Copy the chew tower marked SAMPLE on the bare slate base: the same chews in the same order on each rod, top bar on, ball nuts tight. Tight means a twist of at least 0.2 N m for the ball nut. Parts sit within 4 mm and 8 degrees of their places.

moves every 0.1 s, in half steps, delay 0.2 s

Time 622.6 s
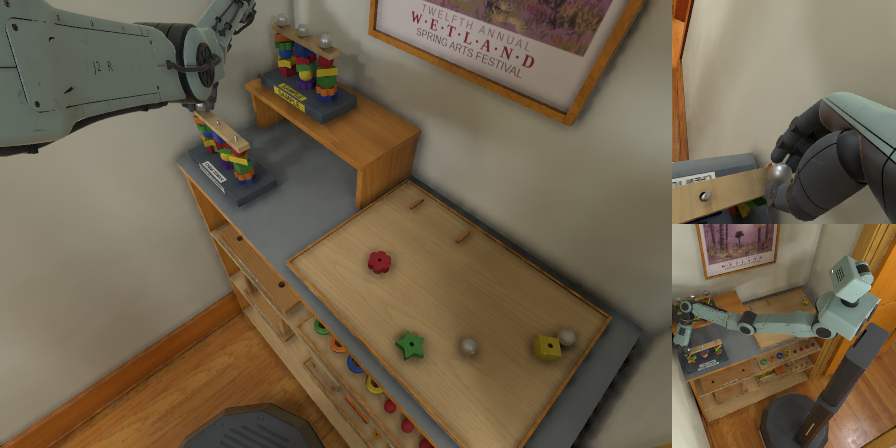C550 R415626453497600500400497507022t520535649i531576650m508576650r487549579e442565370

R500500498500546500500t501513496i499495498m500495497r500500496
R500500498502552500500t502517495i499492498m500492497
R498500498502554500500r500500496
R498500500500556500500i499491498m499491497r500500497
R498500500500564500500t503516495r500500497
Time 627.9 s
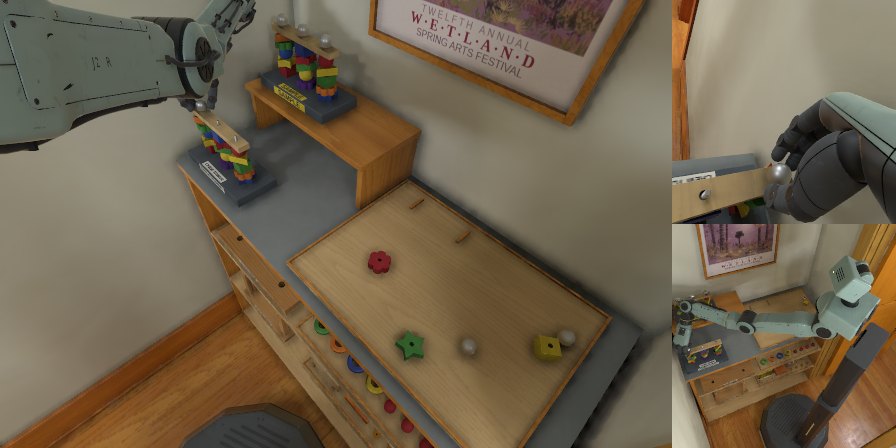C550 R415626453497600500400497502025t520534649i531578650m508578650r487548580e442562372

R500500498500540500500t500506498i499499499m500498499r500500499
R500500498500546500500t501513496i499496498m500495497r500500496
R498500498500552500500t502517495i499492498m500492497
R498500500502554500500m500492497r500500496
R498500498502556500500t503516495i499492498m499491497r500500497
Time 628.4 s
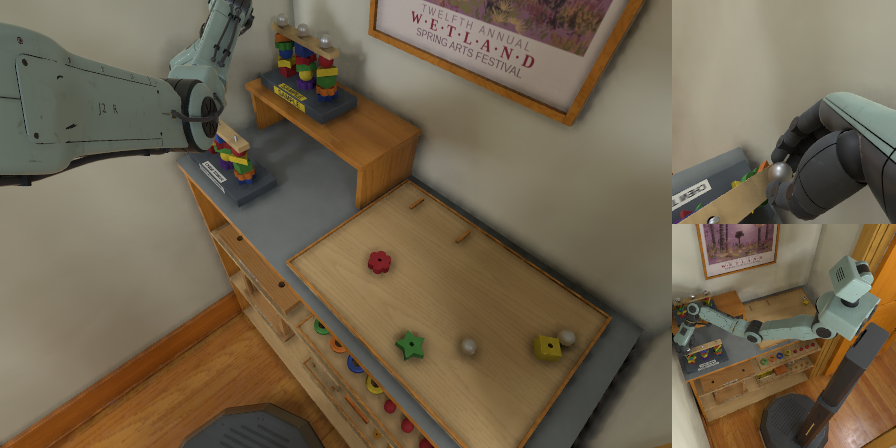C550 R415626453498600500409498541019t519538648i530576649m508576649r487549577e441580360

R498500498500564500500t502517495r500500497
R498500500500570500500r500501497
R498500500500570498500i499492498r500501497
R498500500500570498500
R498500500500568498500r500501497
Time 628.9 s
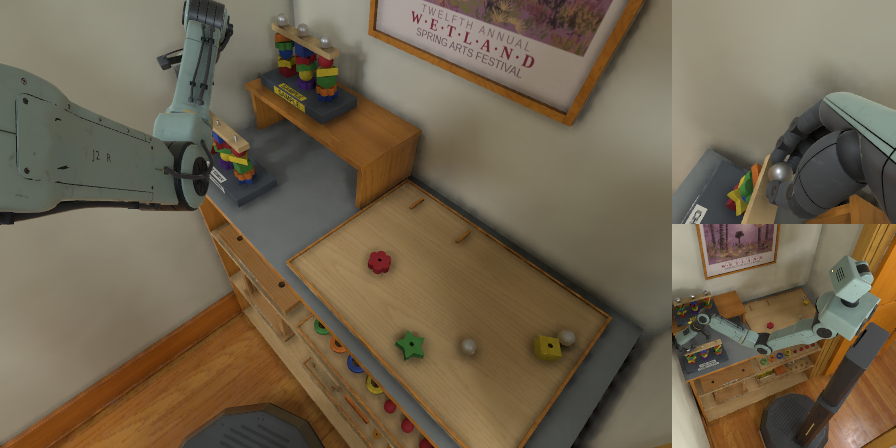C550 R415626453498600502449498586018t519538648i531575649m507575649r487549572e436594346

R498500500500568498500
R498500500500568498500t502515496i499493498m500492497r500501497
R500500500500566498500
R500500500500566498500t502513496i499494498m500493497r500501499
R500500500500566498500
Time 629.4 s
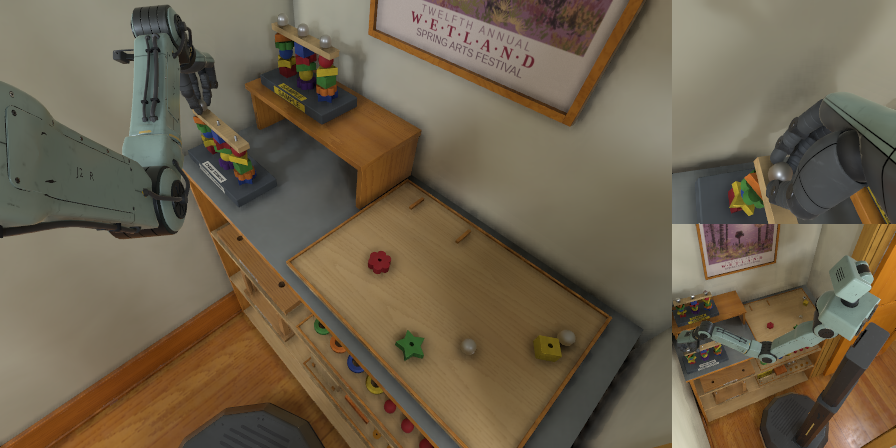C550 R415626453499600502512498599018t520538648i531575650m508575649r486551568e428598340

R500500500500560498500t501512496
R500500500500536498500t501512497
R500498500498512498500t501513496
Rt501512497m500494498
Rt501510498i499495499m500495498
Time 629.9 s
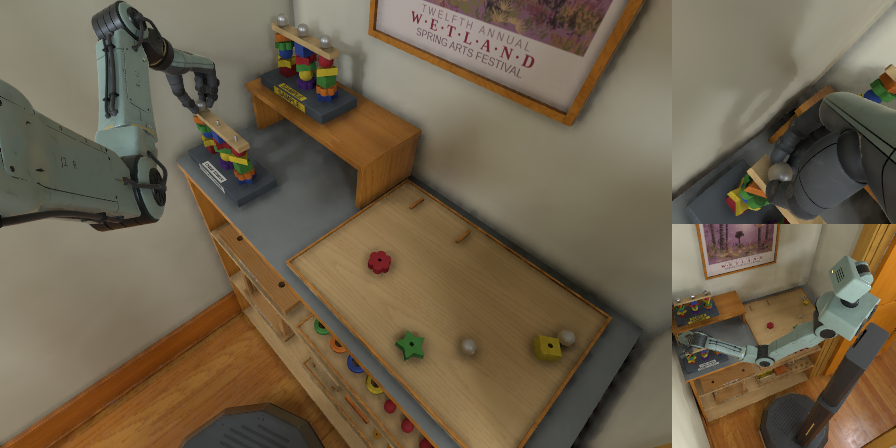C550 R415627453501600503551497586018t520538648i531575649m508575649r486551567e422595343

hold
hold
Rt501509497i499495498
Rt500508498i499496499
Rt500507498m500496499
Rt500508498
hold
hold
hold
hold
Rt500507498
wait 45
R500500500500498500500t500506499
R502498500500492500500t500502499i499498499m500498499
R502498498500474500500t500499500i500501500m500501500
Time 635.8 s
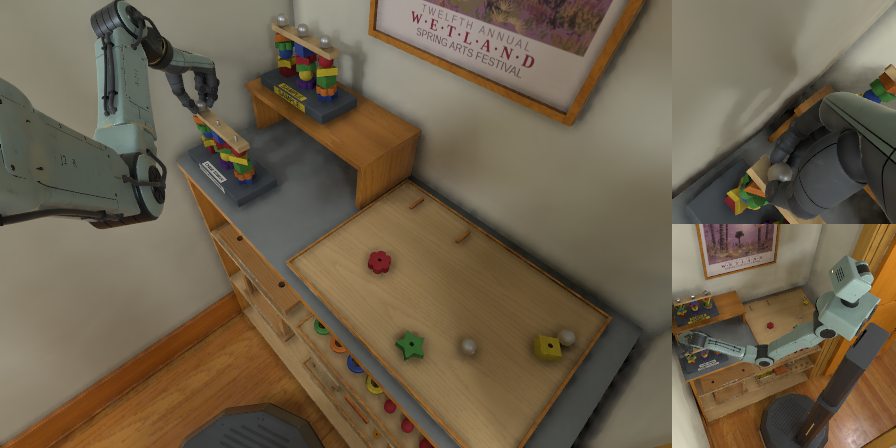C550 R415626453502600502551498586019t520537648i531575650m508576650r486551567e421594343

R502500498500456500500
R500498498502444502500i500501500m500501500
R500498498502436502500t500499500i500501500m500501500
R502500500500432502500t500498500i500502500m500503500
R502500500500432502500i500502500
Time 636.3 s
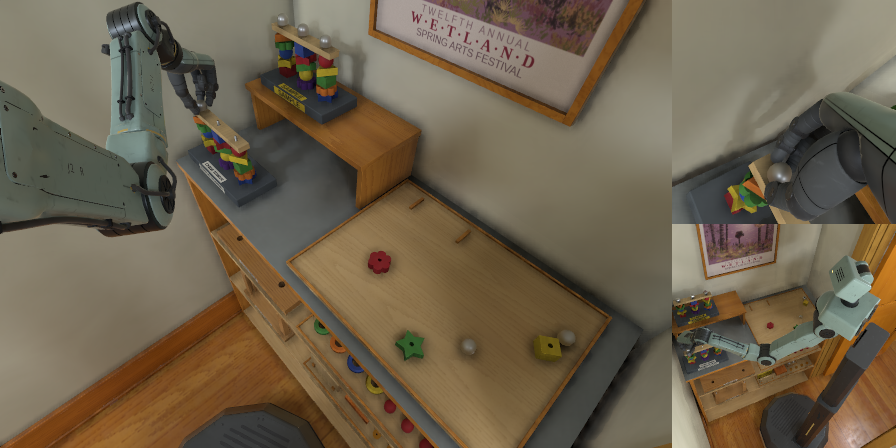C550 R415626453501600502523498597022t520536648i531577650m508577650r486551567e426597341

R500500502500432502500
R500500502500432502500r500499504
R502498500500432502500t499499500r500499506
R502498500500428502500r500499506
R502498502500426502500r500499506
